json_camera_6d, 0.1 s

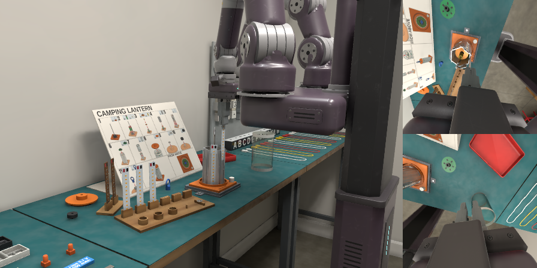R 151 -68 1455, -1 99 17, 9 -16 98, 14. L 72 -43 1205, -2 98 18, 84 12 -54, 0. Base. Camera 407, 2 -98 -18
{"right": {"position": [0.151, -0.068, 1.455], "rotation": [-0.996, -0.028, 0.082, 0.085, -0.165, 0.983], "gripper": 0.014}, "left": {"position": [0.072, -0.043, 1.205], "rotation": [0.550, -0.137, 0.824, 0.835, 0.115, -0.538], "gripper": 0.000}, "base": [0.000, 0.000, 0.000]}

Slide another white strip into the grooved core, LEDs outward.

{"right": {"position": [0.151, -0.068, 1.455], "rotation": [-0.996, -0.027, 0.082, 0.085, -0.165, 0.983], "gripper": 0.014}, "left": {"position": [0.072, -0.002, 1.212], "rotation": [0.549, -0.140, 0.824, 0.835, 0.116, -0.537], "gripper": 0.000}, "base": [0.000, 0.000, 0.000]}
